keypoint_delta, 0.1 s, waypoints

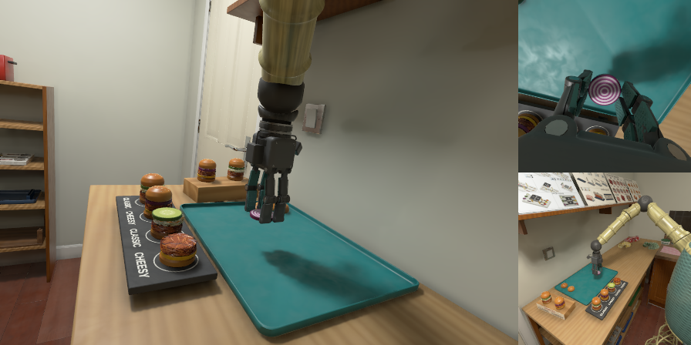R 36 184 535, 1 100 1, 48 0 -88, 51. Base. Camera 285, 3 21 98, 99 -14 0

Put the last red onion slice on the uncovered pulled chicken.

R391480411500500494496500502 B500500500
